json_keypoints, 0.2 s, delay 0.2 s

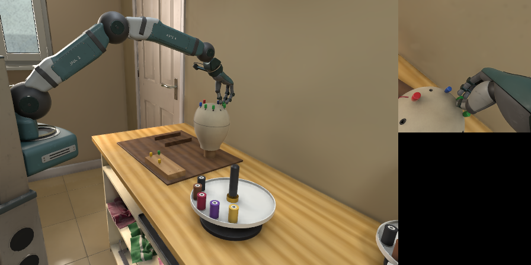R 677 -381 1071, 0 0 -100, 84 -54 0, 8, tips 15 35 124, 24 57 125, 6 60 125. Camera -417 -800 1308, 85 42 -32, 45 -89 3
{"arm": {"points": [677.7, -380.7, 1190.6, 665.3, -373.2, 1070.6, 689.1, -388.5, 1070.5], "thumb": [15.1, 35.4, 124.2], "index": [24.0, 57.3, 125.2], "middle": [6.3, 60.2, 124.5]}}

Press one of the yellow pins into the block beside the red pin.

{"arm": {"points": [637.7, -356.7, 1228.0, 619.0, -345.4, 1108.1, 655.2, -368.6, 1108.0], "thumb": [15.1, 28.0, 124.2], "index": [23.3, 66.1, 125.2], "middle": [6.3, 65.7, 125.6]}}
